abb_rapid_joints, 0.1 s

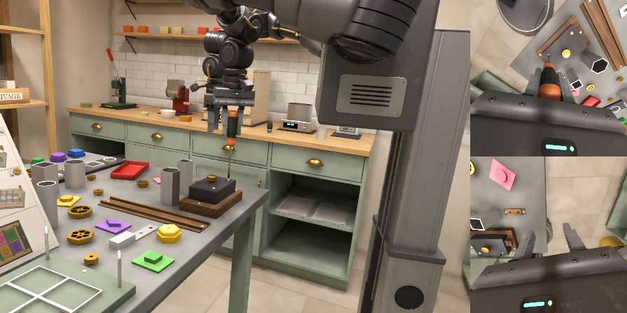R joints 111 44 -127 115 -64 5 -23, 470 -330 182, 0 0 -100, 0 -100 0, 56. L joints 105 -18 -101 100 -72 12 140, 358 -108 217, 0 0 -100, 93 37 0, 29. Torso joints 874. Base. Camera 161 867 388, 18 -95 -24, -98 -20 7
T_ROB_R: MoveAbsJ [111.2,44.0,-126.8,115.0,-64.0,4.9,-22.7], vmax, fine, tool0;
T_ROB_R: g_MoveTo 55.6;
T_ROB_L: MoveAbsJ [105.2,-18.0,-101.0,99.8,-72.1,11.8,139.9], vmax, fine, tool0;
T_ROB_L: g_MoveTo 28.9;
Set_torso [873.5];
Set_base [0.0,0.0,0.0];

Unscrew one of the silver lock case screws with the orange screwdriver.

T_ROB_R: MoveAbsJ [111.2,44.1,-126.8,115.1,-64.0,4.9,-22.6], vmax, fine, tool0;
T_ROB_L: MoveAbsJ [108.4,-18.0,-101.6,100.6,-69.7,14.2,134.0], vmax, fine, tool0;
T_ROB_L: g_MoveTo 0.2;
Set_base [-0.1,0.0,0.0];
